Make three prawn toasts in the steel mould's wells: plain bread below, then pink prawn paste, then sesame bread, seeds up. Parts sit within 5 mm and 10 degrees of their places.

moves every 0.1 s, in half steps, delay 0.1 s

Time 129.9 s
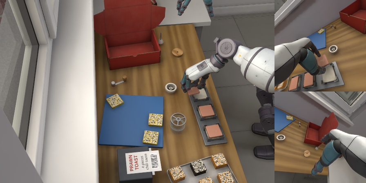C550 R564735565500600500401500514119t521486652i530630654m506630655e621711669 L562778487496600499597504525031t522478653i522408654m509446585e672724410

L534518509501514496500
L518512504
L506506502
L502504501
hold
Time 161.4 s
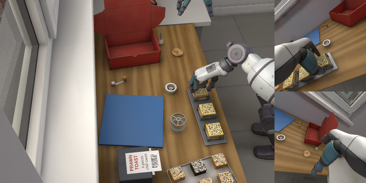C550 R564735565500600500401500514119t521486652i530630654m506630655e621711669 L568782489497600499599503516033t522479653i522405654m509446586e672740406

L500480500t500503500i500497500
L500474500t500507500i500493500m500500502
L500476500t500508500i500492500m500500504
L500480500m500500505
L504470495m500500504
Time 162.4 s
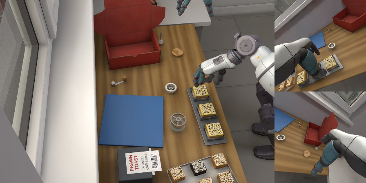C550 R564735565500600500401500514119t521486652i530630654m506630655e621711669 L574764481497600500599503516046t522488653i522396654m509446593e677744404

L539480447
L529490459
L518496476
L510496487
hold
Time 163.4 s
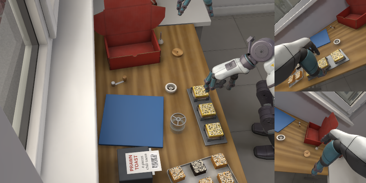C550 R564735565500600500401500514119t521486652i530630654m506630655e621711669 L581760472497600500599503516046t522488653i522396654m509446593e681757401

hold
hold
hold
hold
hold
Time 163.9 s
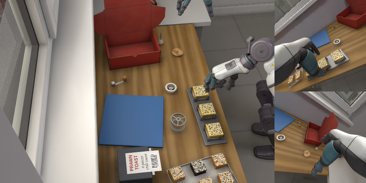C550 R564735565500600500401500514119t521486652i530630654m506630655e621711669 L581760472498600500599503516046t522488653i522396654m509446593e681757401

done
